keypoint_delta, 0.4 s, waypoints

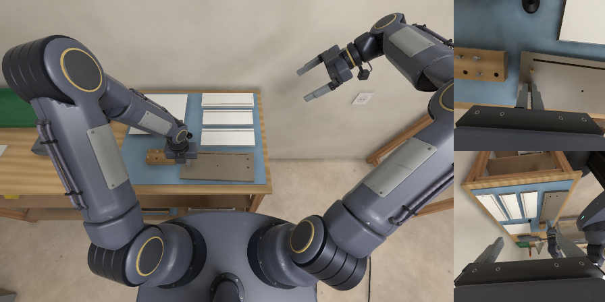R 252 432 500, -71 71 0, 0 0 -100, 110. L -163 697 348, 0 100 0, 100 0 0, 6. Base. Head 0 60. Camera 746, 0 87 50, 100 0 0

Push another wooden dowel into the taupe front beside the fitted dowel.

R500500500 L500501500514500500484500500 B500500500
